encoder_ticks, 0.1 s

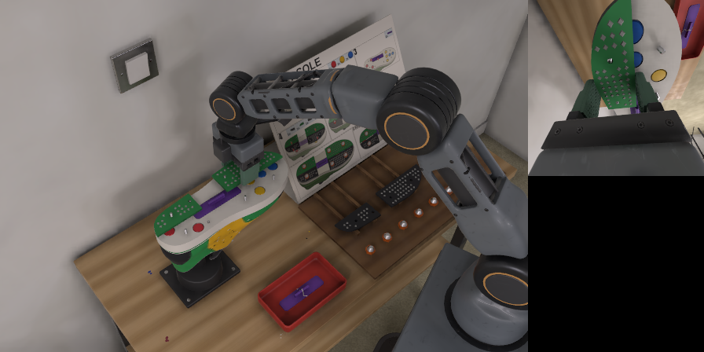R joints 0 37 80 0 63 -70, 592 4 223, 0 0 -100, -94 33 0, 55. Torso joints 516. Camera 141 633 1118, 34 -54 -77, -85 -52 -1
2043,2463,2961,2048,2766,1252,55,516

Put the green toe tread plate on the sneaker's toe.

2044,2468,2963,2048,2759,1251,49,516
